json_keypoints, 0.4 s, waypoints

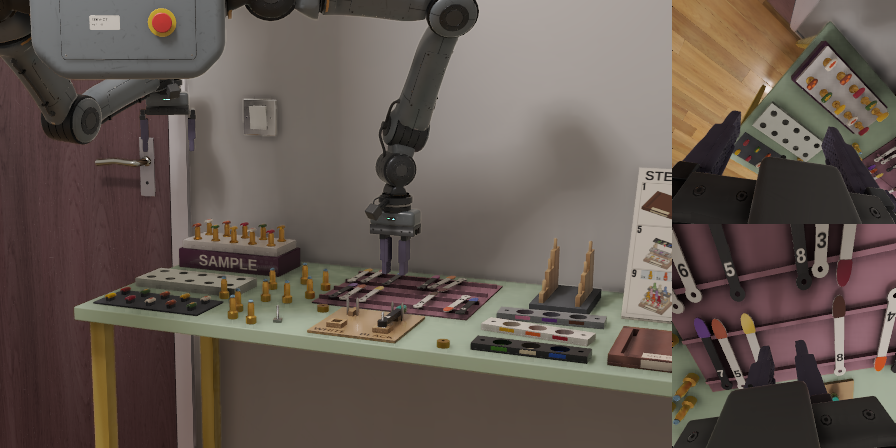R 180 -510 65, -1 0 -100, -50 -87 0, 27. L 533 -44 283, 0 0 -100, 0 -100 0, 94. Base. Camera -1977 -113 582, 97 -12 -19, -13 -99 0
{"right": {"points": [180.3, -509.8, 184.9, 191.4, -489.9, 64.7, 168.0, -530.3, 65.0]}, "left": {"points": [532.7, -44.2, 403.1, 532.8, -101.1, 283.1, 532.8, 12.9, 283.2]}, "base": [0.0, 0.0, 0.000]}

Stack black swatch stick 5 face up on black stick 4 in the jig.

{"right": {"points": [301.8, -533.1, 170.8, 313.7, -512.9, 50.8, 290.4, -553.3, 50.8]}, "left": {"points": [532.8, -44.1, 403.1, 532.8, -101.1, 283.1, 532.8, 12.9, 283.1]}, "base": [-0.1, 0.0, 0.000]}
